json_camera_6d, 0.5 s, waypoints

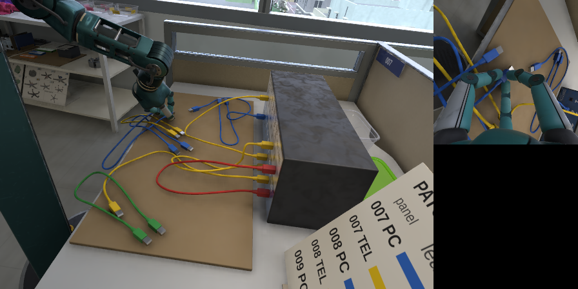R -157 -104 859, 23 38 90, 97 -15 -19, 11, tips 0 -16 151, 9 5 151, -14 8 152. Base. Camera 442, 7 -82 -57
{"arm": {"position": [-0.157, -0.104, 0.859], "rotation": [-0.060, -0.913, 0.403, 0.972, -0.146, -0.186], "gripper": 0.011, "thumb": [0.000, -0.016, 0.151], "index": [0.009, 0.005, 0.151], "middle": [-0.014, 0.008, 0.152]}, "base": [0.000, 0.000, 0.000]}

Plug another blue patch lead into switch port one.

{"arm": {"position": [-0.153, -0.122, 0.849], "rotation": [-0.061, -0.912, 0.407, 0.972, -0.147, -0.185], "gripper": 0.000, "thumb": [0.000, -0.008, 0.148], "index": [0.004, 0.002, 0.148], "middle": [-0.004, 0.001, 0.147]}, "base": [0.000, 0.000, 0.000]}
